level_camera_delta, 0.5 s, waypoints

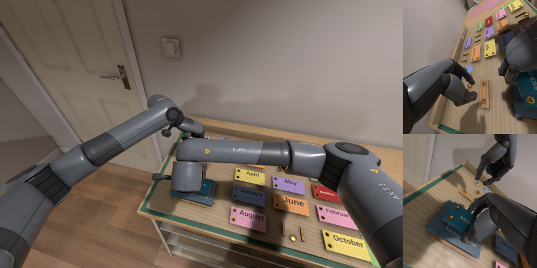R -28 554 334, -1 100 -1, 25 1 97, 53, tips 17 12 123, 27 82 125, 6 82 124, -13 42 57. L -27 501 470, 0 100 0, -97 0 -25, 7, tips 17 -29 123, 25 -63 125, 6 -44 75, -13 -40 67. Base. Camera 624, 0 68 73, 100 0 0

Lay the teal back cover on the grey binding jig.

R500525501500500500486t500503500i500498500m500498500r500501500 L500500500500500500501t500501500i500500500m500499499r500500500
